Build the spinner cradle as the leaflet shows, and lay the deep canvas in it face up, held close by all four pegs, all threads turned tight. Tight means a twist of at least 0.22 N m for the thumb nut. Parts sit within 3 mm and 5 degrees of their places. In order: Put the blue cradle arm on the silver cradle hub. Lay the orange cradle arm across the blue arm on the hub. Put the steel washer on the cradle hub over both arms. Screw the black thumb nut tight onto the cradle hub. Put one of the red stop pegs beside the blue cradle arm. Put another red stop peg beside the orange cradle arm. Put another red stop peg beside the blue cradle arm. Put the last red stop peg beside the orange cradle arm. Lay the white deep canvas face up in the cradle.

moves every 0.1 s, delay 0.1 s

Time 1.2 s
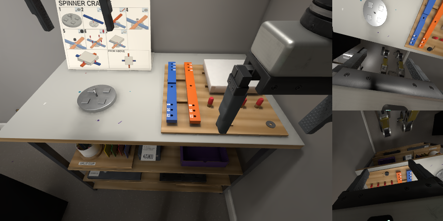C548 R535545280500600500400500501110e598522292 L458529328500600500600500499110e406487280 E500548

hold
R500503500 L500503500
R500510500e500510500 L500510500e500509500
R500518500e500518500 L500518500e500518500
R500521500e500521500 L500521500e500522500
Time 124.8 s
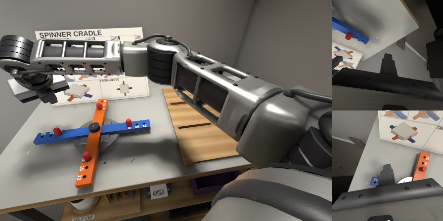C540 R409572348464582545577499563000e501533329 L392571295463581545423500436000e384515205 E460540

B500500498
B498500491
B495500480
B493500467
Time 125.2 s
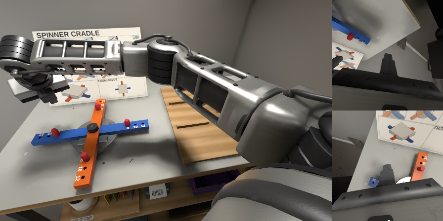C540 R409572348464582545577499564000e500533329 L392571295463581545423500436000e384515204 E460540

R502500501 L501500501 B491500456
B489501446
L501500501 B487501438
B485501431
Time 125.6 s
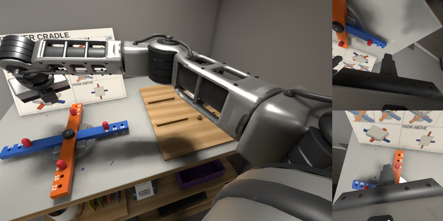C540 R409573348464582545577499563000e498533329 L392571296463581545423500436000e384515203 E460540

R501500500 B484501427
B484501424
B484501423
B484501424
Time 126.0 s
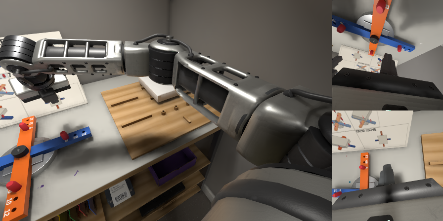C540 R410572348464582545577499564000e501533329 L392571296463581545423500436000e384515206 E460540

B485501427
B486501433
L500500500 B487501440
B489501448
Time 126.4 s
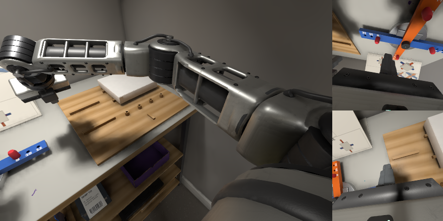C540 R409573348464582545577499564000e498533329 L392571296463581545423500436000e384515203 E460540

R499499499 B491500458
B494500470
L499500499 B496500482
R499500500 B500500491
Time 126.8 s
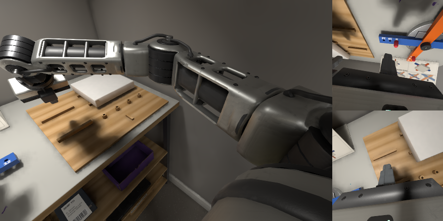C540 R409572348464582545577499564000e500533329 L392571296463581545423500436000e384515205 E460540

R498500499 L499500499 B509500487
R499501500 B522500472
R500502503500500500500 B535499455
L500502503 B544498443
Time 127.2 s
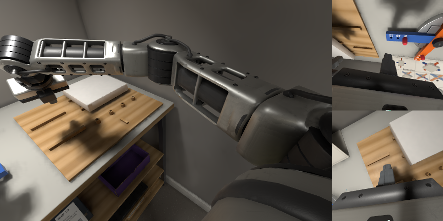C540 R409572348464582545577499564000e500533328 L392570295463581545423501436000e385515202 E460540

R501501502 B546497440
B541498445
B532498458
R500499498 B518499475
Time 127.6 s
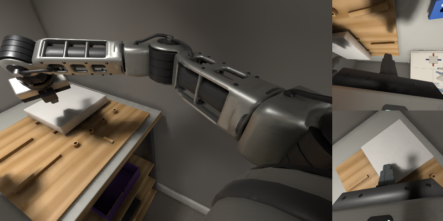C540 R409573348464582545577499564000e501533327 L392571295463582545423500436000e385515202 E460540

L500499498
R499498497 L500498497
hold
hold
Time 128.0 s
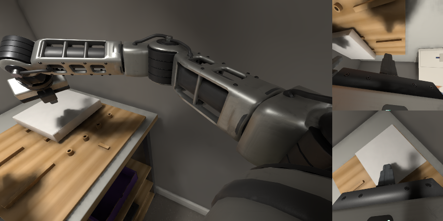C540 R409572348463582545577499564000e501533329 L392571295463581545423500436000e384515206 E460540

hold
R501500500
hold
hold
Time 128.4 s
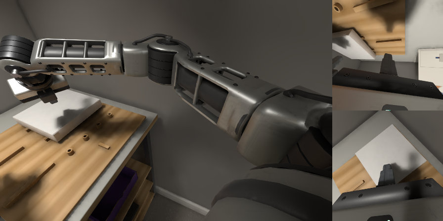C540 R409572348464582545577499564000e501533329 L392571295463581545423500436000e384515205 E460540

E501500
E515499
E542498
E576497
E608496
